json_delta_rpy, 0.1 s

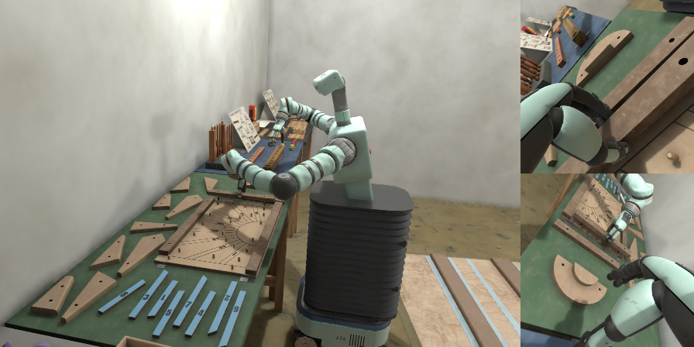R 402 -152 195, 0 0 -100, 35 94 0, 81, tips 13 -10 103, 18 89 104, 3 90 105. L 493 217 45, 0 0 -100, -1 100 0, 28, tips 13 -20 104, 18 -60 105, 4 -61 105. Base. Camera 127 1631 638, 19 -93 -32, -98 -21 4

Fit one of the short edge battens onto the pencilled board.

{"left": {"position": {"x": 0.1, "y": 0.0, "z": -1.0}, "grip": 0.16, "thumb": {"thumb_x": 0.4, "thumb_y": -2.3, "thumb_z": -0.9}, "index": {"index_x": -0.3, "index_y": 1.0, "index_z": -0.5}}}
